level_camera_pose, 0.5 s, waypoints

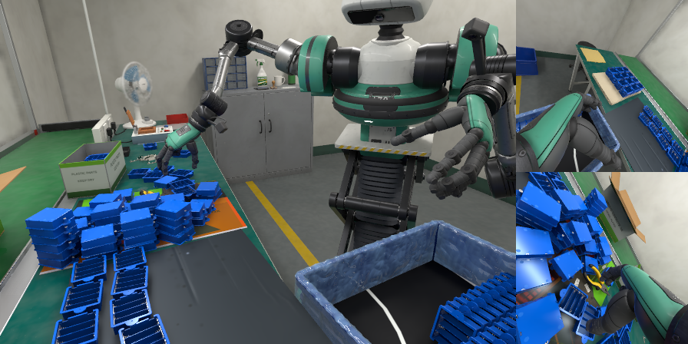R -253 313 914, -19 96 23, -86 -4 -51, 78, tips 15 1 124, 24 93 126, 6 93 125, -10 40 66, -22 39 59. L 234 159 462, -84 54 6, -8 -23 97, 96, tips 15 12 123, 21 -106 124, 4 -106 125, -13 -107 122, -28 -104 102. Camera 1171, -1 35 94, 100 4 0
R437578478481596523414496449078t500500500i500500500m500500500r500500500l500500500 L559540366416554506492477597096t500500500i500500500m500500500r500500500l500500500

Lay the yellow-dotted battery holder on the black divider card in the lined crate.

R436592480479594526417497444078i500500499
